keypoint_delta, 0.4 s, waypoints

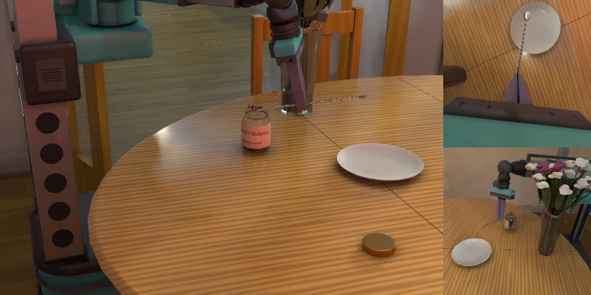R 187 547 1448, 24 97 2, -24 7 -97, 3. Camera 686, 0 42 91, 100 1 0

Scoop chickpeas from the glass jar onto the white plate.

R506502485490504493487503503
